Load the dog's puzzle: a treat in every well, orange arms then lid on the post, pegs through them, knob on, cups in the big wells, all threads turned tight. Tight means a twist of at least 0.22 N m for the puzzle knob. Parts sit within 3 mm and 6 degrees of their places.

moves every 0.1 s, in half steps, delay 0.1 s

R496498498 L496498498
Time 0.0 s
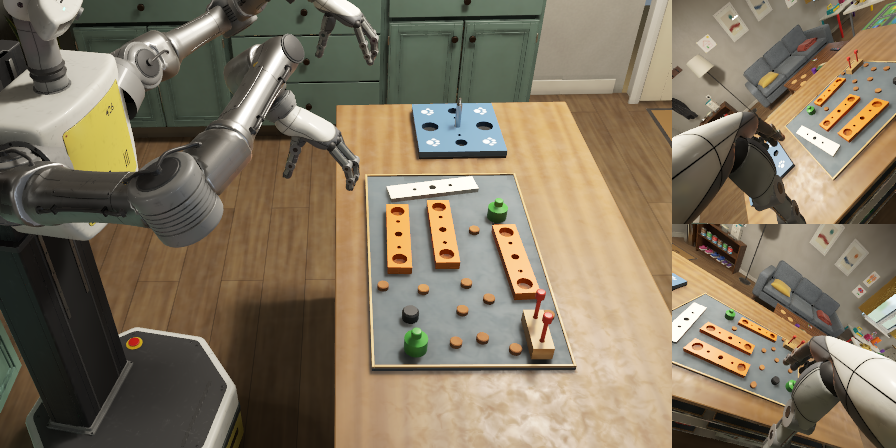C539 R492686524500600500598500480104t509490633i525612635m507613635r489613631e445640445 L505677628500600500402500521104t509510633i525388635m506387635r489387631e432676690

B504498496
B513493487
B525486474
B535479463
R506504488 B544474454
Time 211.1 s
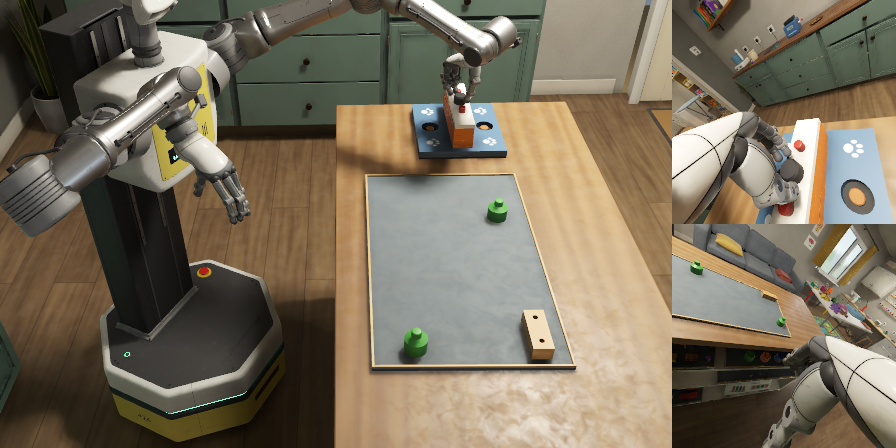C539 R442710535500600500578500437104t509490633i525612635m507613635r489613631e382659474 L582728672500600501562501421031t515473634i525426636m507426635r489457571e517658682

Lt500501500i500505500m500505500
L498498501498508501500t500496499i500502499m500501499
L498498501498544501500t501490498i499504499m500503499r500500498
L498498501500582500500t501484496i499506498m500505498r500500497e477466544
L497496502500604500500t501486497r500500497
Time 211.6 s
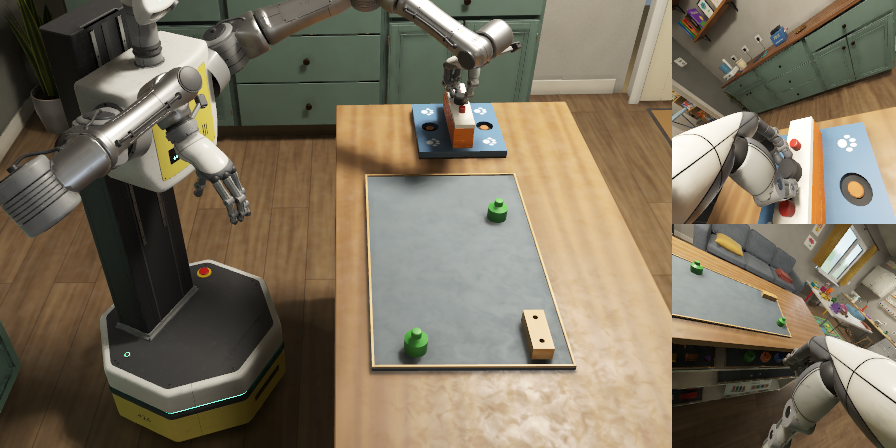C539 R442710535500600500578500437104t509490633i525612635m507613635r489613631e382659474 L582728672499600500537501407027t515472634i525428635m507428635r489457570e515654687

L497496502500608500500t501486496i499508498m500507497r500500497
L497498502499608498500t501486497m499507498r500500497
L497498502497608500500t501486497r500500497e463506603
L498496501497608500500t501486497r500500497
L498496501499610498500t501486497m500506498r500499497
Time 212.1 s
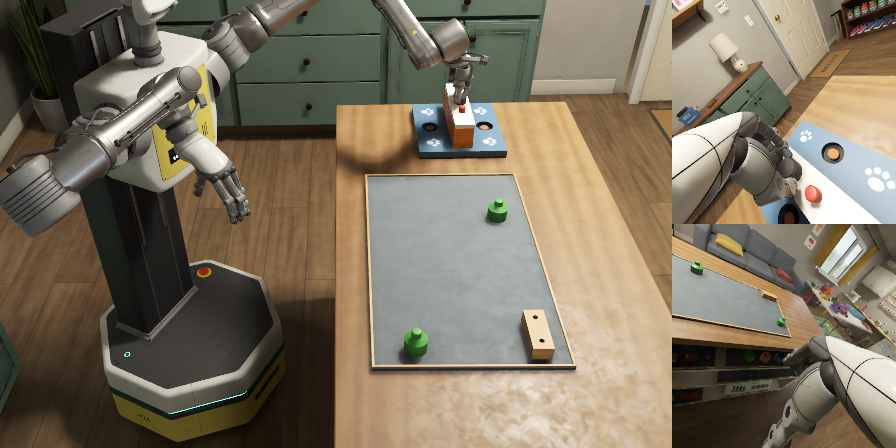C539 R442710535500600500578500437104t509490633i525612635m507613635r489613631e382659474 L582728672499600501446500416026t515471634i525429635m506429635r490457565e505652710

L497496500499610498500t501486496r500499497
L497496500497610500500t501486496r500499497e446520586
L498498501497608500500t500487497r500499498
L497496500497606500500t500487497
L497496500497600500500t500487497r499498499
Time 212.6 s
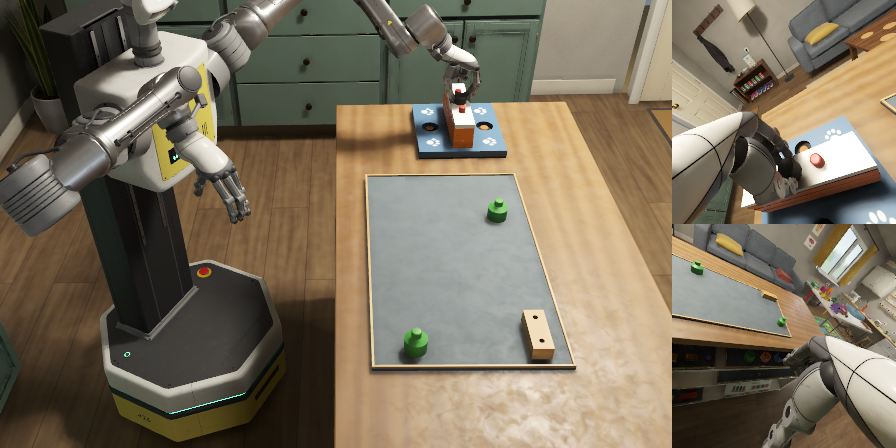C539 R442710535500600500578500437104t509490633i525612635m507613635r489613631e382659474 L582728672499600502400499497026t515470634i525428635m506429635r489455561e492657731

L497496500497592500500t500487497
L497496500497586500500t500487497
L497496500497582500500t500487497e504494495
L498498501498580501500t500487497
L498496501500578500500t500487497
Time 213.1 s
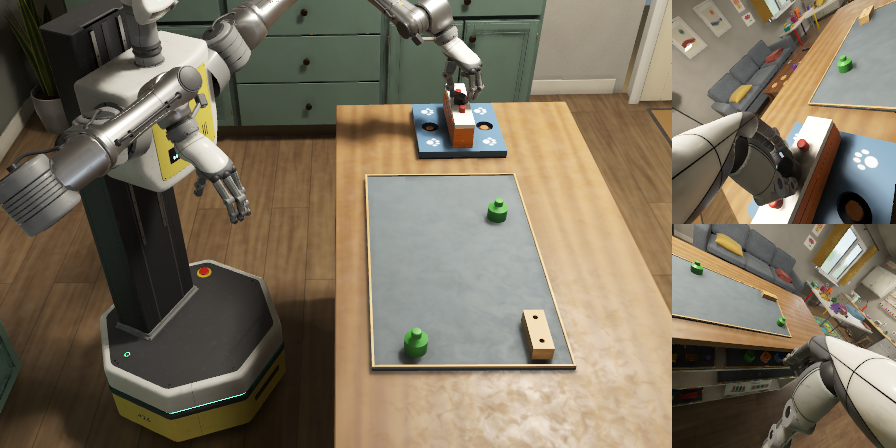C539 R442710535500600500578500437104t509490633i525612635m507613635r489613631e382659474 L582728672500600501425499567026t515471634i525428635m506429635r488453560e490658734

L497496500500584500500t500487497
L497496500498590501500t499487497
L496496498498594501500t499487497
L496496498500598503500t499487497e570528423
L496496498501604502500t499487497
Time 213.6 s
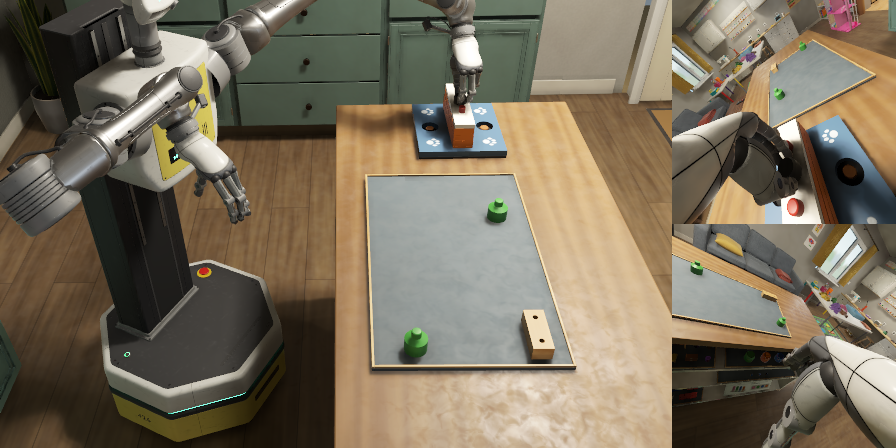C539 R442710536500600500578500437104t509490633i525612635m507613635r489613631e382659474 L582728672501600501495499600026t515471634i525428635m506429635r488453560e502663723

L496496498501608502500t499487497
L496496498501610502500t499487496e579542370
L494498499502602503500t499487496
L494496499502566503500t499487496
L494496499502528503500t499487497
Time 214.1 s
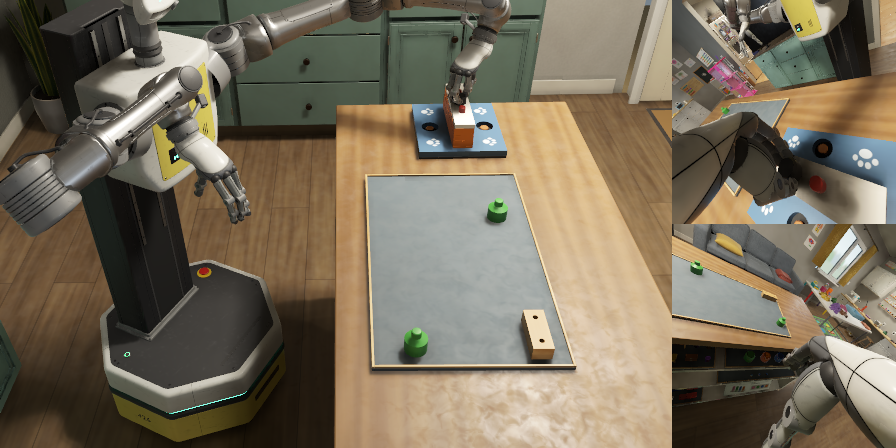C539 R442710535500600500578500437104t509490633i525612635m507613635r489613631e382659474 L582728672500600499571501570026t515472634i525429635m506430635r488453560e518672698

Lt499486496
Lt499487497i499506498m501504498
Lt499490498i499505499m500503499
L494492499504500499500t500497500i500502500m500501500
L494490499t500501500i500499500m499500500
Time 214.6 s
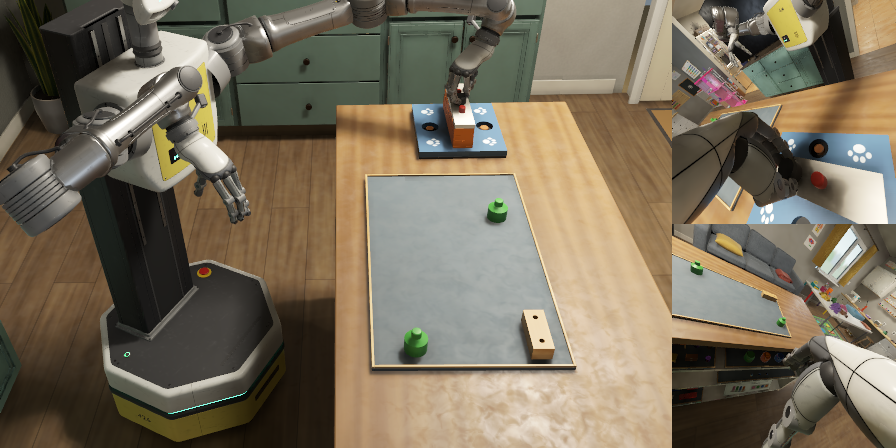C539 R442710535500600500578500437104t509490633i525612635m507613635r489613631e382659474 L582728672500600500573500568027t515472634i525429636m506429635r488453560e518672696

hold
L494492499i500499500m500499500
L494484499t500500499i500499500
L496478501502492499500t500502500i500497500m500497500
L497482500502456499500t499506500i500493500m500492500r500501503
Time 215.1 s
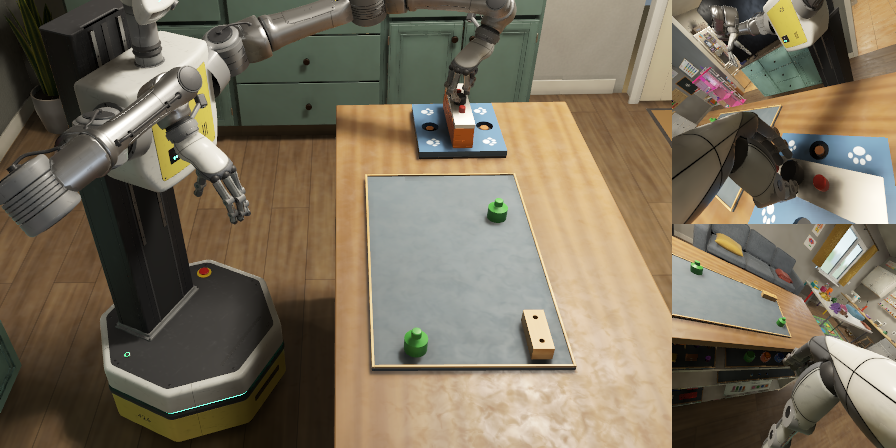C539 R442710535500600500578500437104t509490633i525612635m507613635r489613631e382659474 L582725672500600501572499569031t515474634i526427636m506428636r488453560e518670696

L497492500502418499500i500493500m500492500r500501506e457470588
L495496503499396498500t499503500e437460611
L495496503498390497500m501498500r500501506
L496496501497392495500r501501505
L496496498497396495500r501502504e428468581
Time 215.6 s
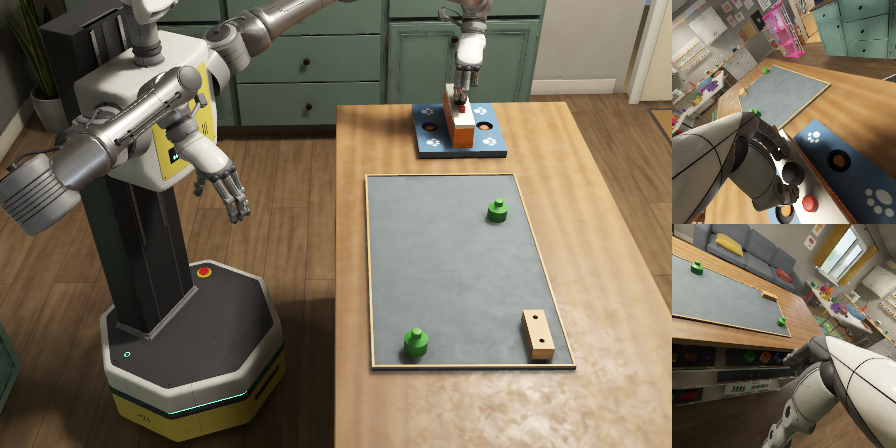C539 R442710536500600500578500437104t509490633i525612635m507613635r489613631e382659474 L582725672499600503497497600043t514479634i526420636m507420636r489455569e503662721

L497496500498402497500
L497496500499408496500r500501501
L496498498499414496500
L495498496498418494500
L495498496498420494500
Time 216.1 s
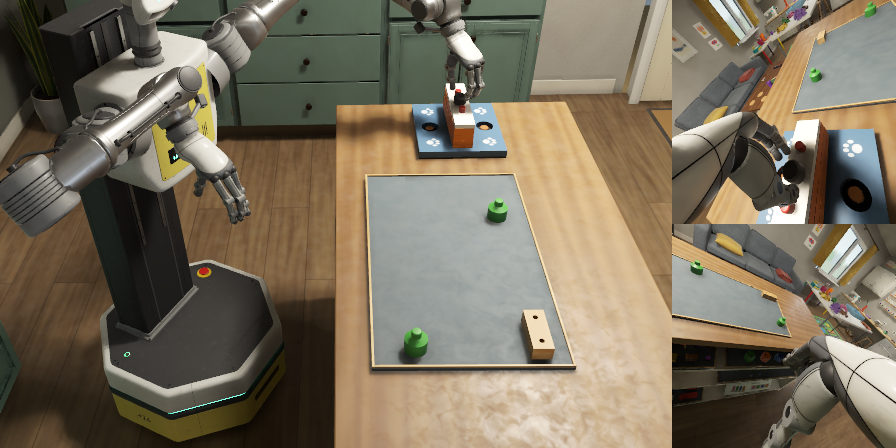C539 R442710535500600500578500437104t509490633i525612635m507613635r489613631e382659474 L582725672499600503426497567043t514479634i526420636m507420636r489457571e490657733

L498496497499420496500
L498498497499416496500
L498498497499412496500
L498498497500404497500
L499498498500398497500
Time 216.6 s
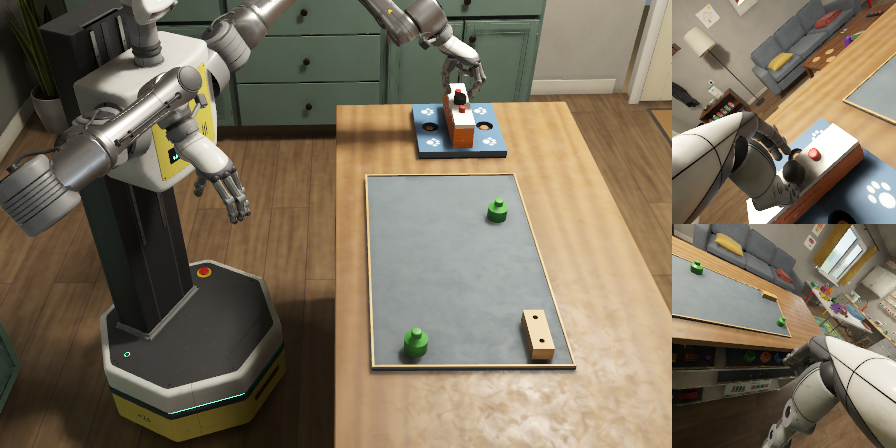C539 R442710535500600500578500437104t509490633i525612635m507613635r489613631e382659474 L581725672499600501400499497043t514479634i526420636m507420636r489457571e492656732

L499498498502394496500
L499498498503392498500
L499496498503390498500e561478400
L497498500504390499500
L497496500504390499500e554488390
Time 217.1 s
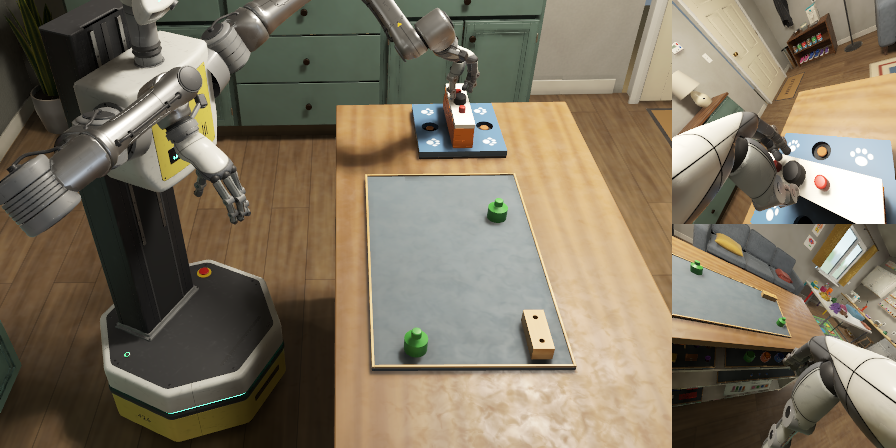C539 R442710535500600500578500437104t509490633i525612635m507613635r489613631e382659474 L582725672500600500444500417043t514479634i526420636m507420636r489457571e504652712

L496498498503390500500
L496498498502390499500e546502389
L497498500502390499500
L499494498503390500500
L497498500501398502500e535534408
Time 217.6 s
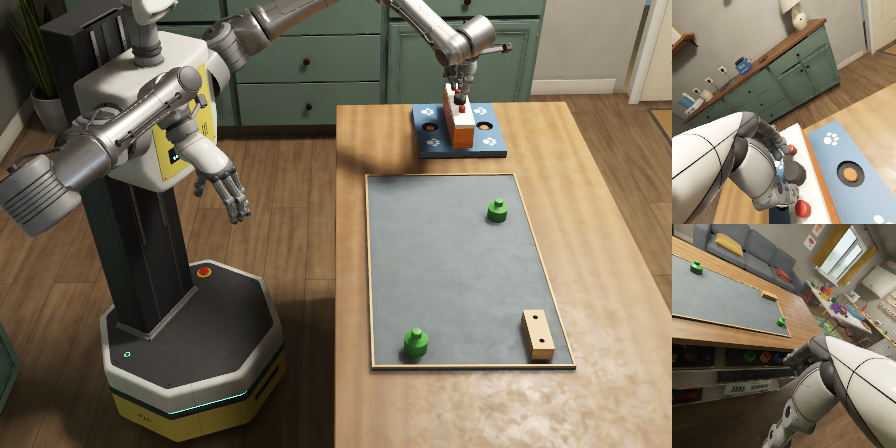C539 R442710535500600500578500437104t509490633i525612635m507613635r489613631e382659474 L582724672501600501537500407043t514479634i526420636m507420636r489457571e515654689

L497500500501434502500
L497498500502474499500
hold
L496498501500500500500
L497500500t500498500i500502500m500502500
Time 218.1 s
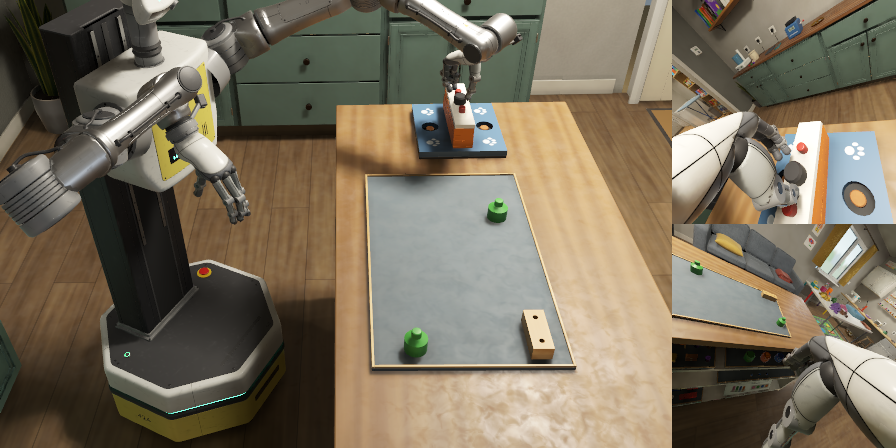C539 R441710535500600500578500437104t509490633i525612635m507613635r489613631e382659474 L581725672500600501562501422043t514479634i526420636m507420636r489457571e517656682

L500512500498500501500t501495500i500506500m500506500
L501522502t501492500i500509500m500509500
L500518503t502491500i500506500m500506500
Lt501496500i500506500m500506500
Lt500500499i500502499m500502499
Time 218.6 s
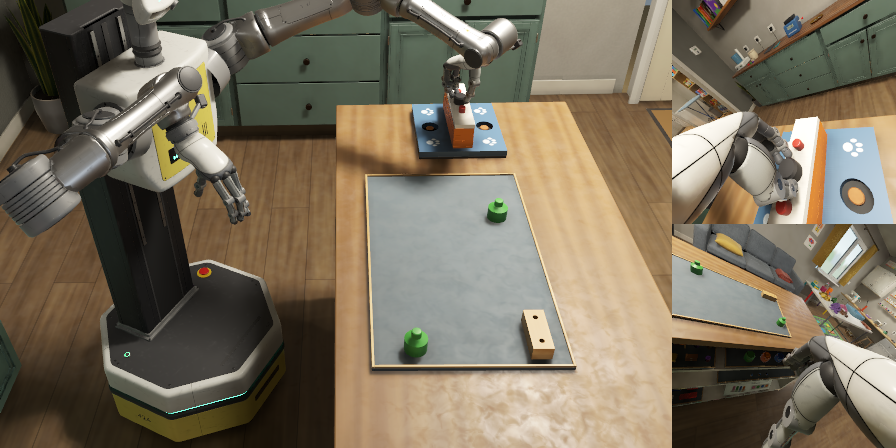C539 R442710535500600500578500437104t509490633i525612635m507613635r489613631e382659474 L582728672500600501562501422029t515472634i526427636m507427636r489457571e518658682

L496498501498508501500t500494498i499504498m500504498r500500499
L498500501498542501500t501488497i499506498m499506497r500500497
L498498501500582500500t501486497i499507499
L496496501499604498500t501487497r500500497e469462567
L496496501499608498500t501487497m500506498r500500497
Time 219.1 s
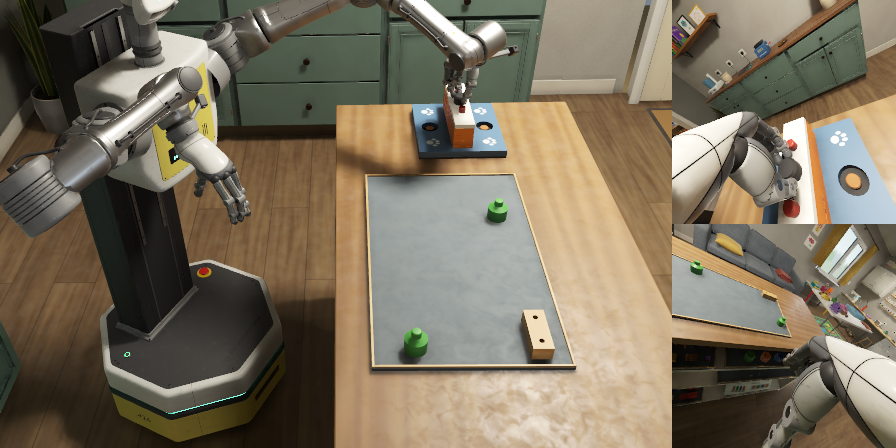C539 R442710535500600500578500437104t509490633i525612635m507613635r489613631e382659474 L582728672499600500519501402027t515471634i526428635m506429635r489457568e514653691

L498498501499608498500t500487497i499507498r500500497
L498498501498608501500t500488497r500500497e459492591
L497498500498610501500t500487497r500499497
L497498500497608500500t500487497r500499497e456526603
L497498500496608498500t500488497r500499497
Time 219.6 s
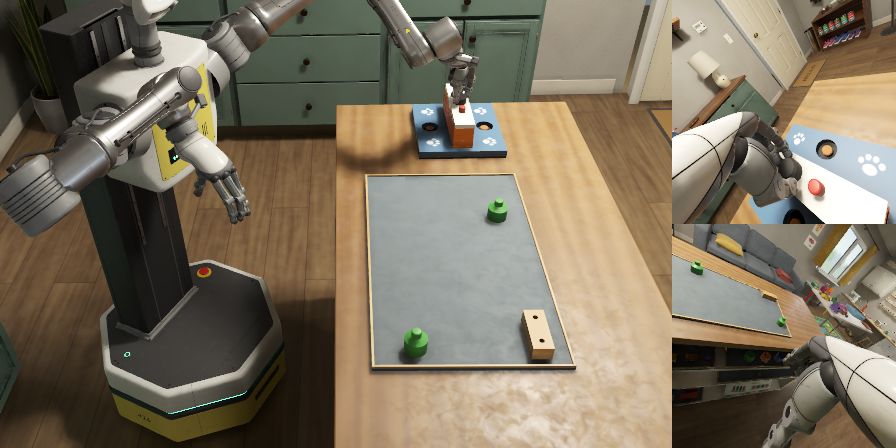C539 R442710535500600500578500437104t509490633i525612635m507613635r489613631e382659474 L582728672499600501431500428026t515471634i526428635m506429635r489456563e503652715

L498498501496608498500t500488497r500499498
L497496500497608500500t500488497
L497496500497606500500t500488497r500498499
L497498500497600500500t500488497e464510543
L497498500497592500500t499488497
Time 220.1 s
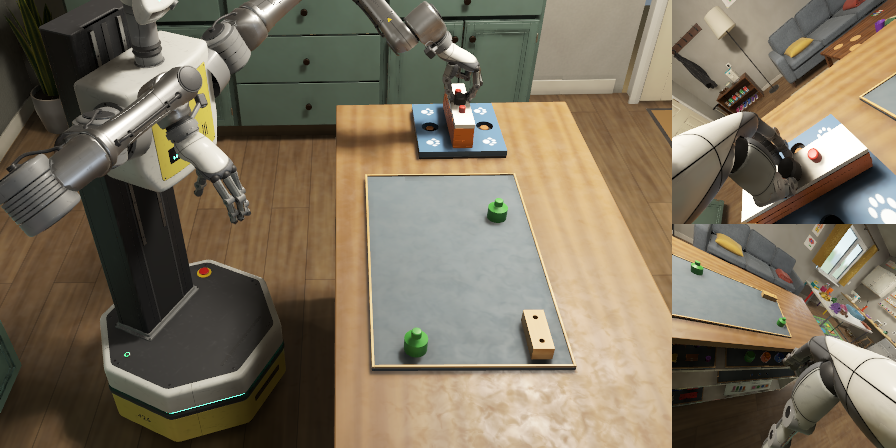C539 R442710536500600500578500437104t509490633i525612635m507613635r489613631e382659474 L582728672499600502401499513026t515471634i525428635m506429635r489454561e491658733

L497496500496586501500t499489497
L497498500496580501500t499489497
L497498500498578501500t499489497
L497496500498580501500t499489497
L497496500498584501500t499489497
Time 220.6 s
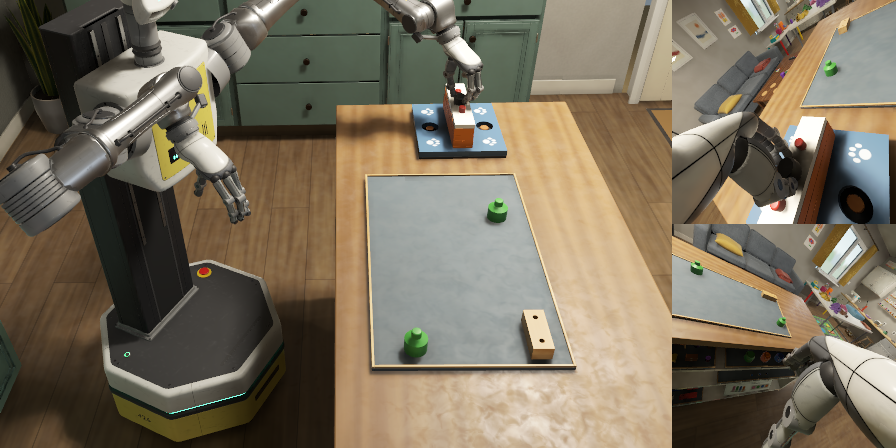C539 R442710535500600500578500437104t509490633i525612635m507613635r489613631e382659474 L582729672499600501435499576026t515471633i525428635m506429635r489453560e492659733

L496496498498588501500t499489497
L496496498500594500500t499489497e562520438
L498496497500600500500t499488497
L498496497500604500500t498489497
L496498498500606503500t498488497
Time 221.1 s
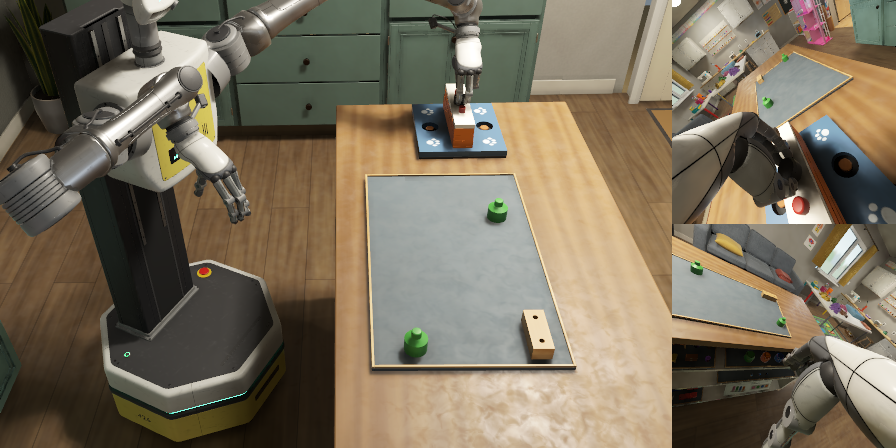C539 R442710535500600500578500437104t509490633i525612635m507613635r489613631e382659474 L582729672501600500522500597026t515471633i525429635m506429635r489453560e506665719

L496496498501610502500t498488497e579542370
L496496498501602502500t498488497
L496496498503566500500t498488497
L494496499t498487497
L494496502503506500500t498487497m501504499
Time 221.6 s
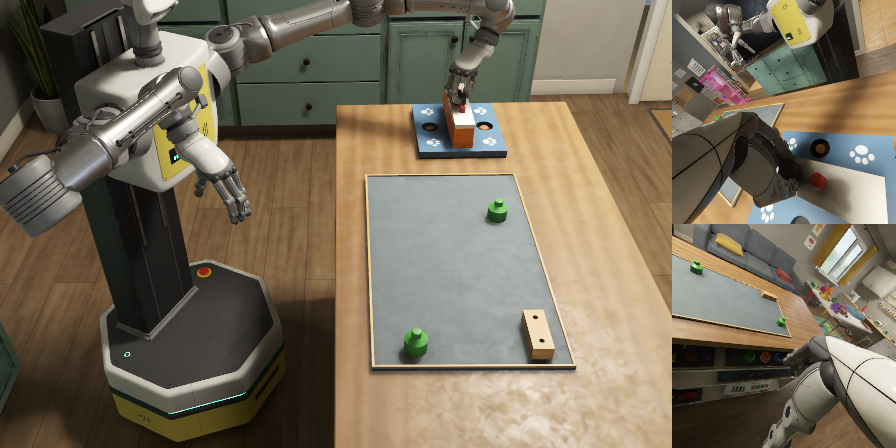C539 R442710535500600500578500437104t509490633i525612635m507613635r489613631e382659474 L582729672500600499572501569026t515472634i525429635m506430635r489453560e518673697

Lt498487497
L496496501503500500500t498486497
Lt498490498i500504499m500503499
L496492498504498499500t499497500i500501500m500501500
L496490498506498498500t500501500i500499500m499500500
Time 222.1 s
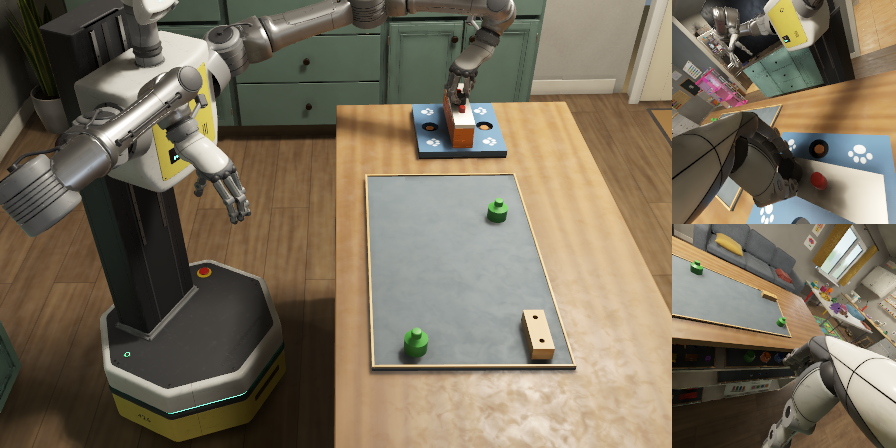C539 R442710535500600500578500437104t509490633i525612635m507613635r489613631e382659474 L582728672499600500573500569028t515473634i526429635m507429635r489453560e519673696

Lm500499500
L497492500i500499500
L497486500t500500499i500499500m500499500
L497478500499494498500t500502500i500497500m500497500
L497482500500458497500t499506500i500492500m500491500r500501503e480478544
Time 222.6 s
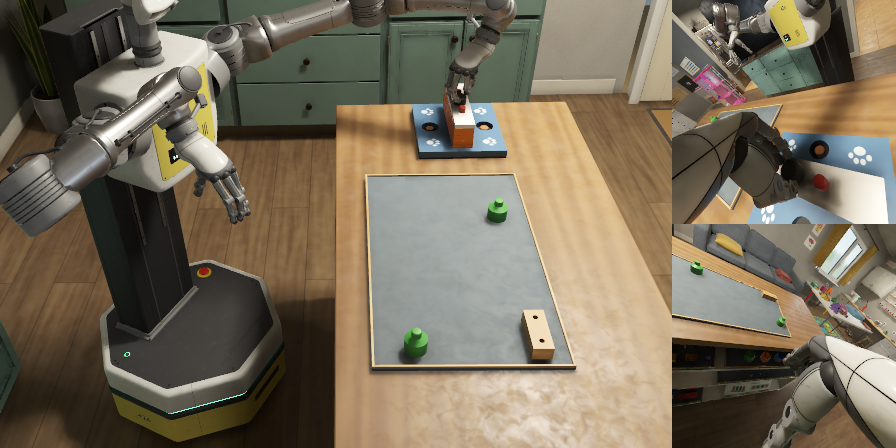C539 R442710535500600500578500437104t509490633i525612635m507613635r489613631e382659474 L582726671500600501571499570031t515474634i526427635m507428636r489453560e518671697

L497490502500418497500r500501506e456466590
L495496503499394498500t499503500e437462614
L495496503498390497500r500501506
L496496501498394497500r500502505
L496496498498398497500r500502504e429470580
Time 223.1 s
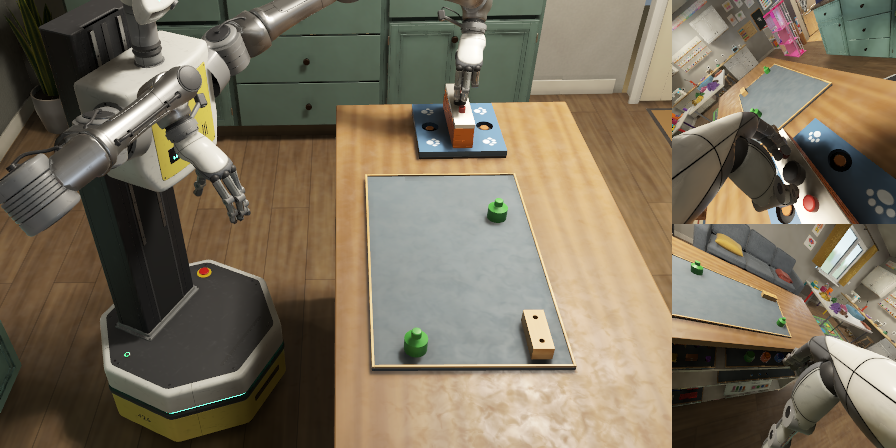C539 R442710536500600500578500437104t509490633i525612635m507613635r489613631e382659474 L582725672499600503496497600044t514479634i526420635m507419635r489456569e503662721

L496498498498402497500
L497498500498406494500r500500501
L497498500498412494500
L496496498498418494500
L495498496498420497500e480492514
